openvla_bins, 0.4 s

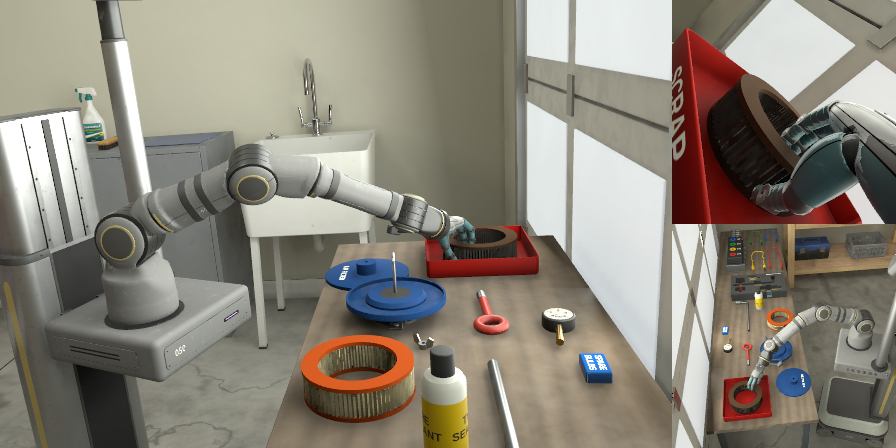R 269 58 1388, 37 78 51, 63 -62 48, 37, tips 13 14 105, 17 63 105, 3 64 105. Base. Camera 495, -8 -96 -27

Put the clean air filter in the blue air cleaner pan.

122 81 111 128 128 128 143 128 125 128 128 132 128 128 131 128 128 128 128
